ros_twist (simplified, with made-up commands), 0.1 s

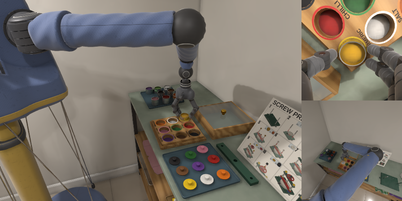R 713 -419 61, 0 1 -100, -35 94 0, 56, tips 0 -40 176, 15 39 178, -15 39 178. Camera -100 -1161 749, 53 70 -47, 77 -63 -6

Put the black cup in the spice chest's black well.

twist: {linear: {x: 0.024, y: 0.077, z: 0.155}, angular: {x: 0.00, y: 0.00, z: 0.00}}
gripper: {position: 0.057}
thumb: {thumb_x: 0.000, thumb_y: 0.000, thumb_z: 0.000}
index: {index_x: 0.000, index_y: 0.000, index_z: 0.000}
middle: {middle_x: 0.000, middle_y: 0.000, middle_z: 0.000}
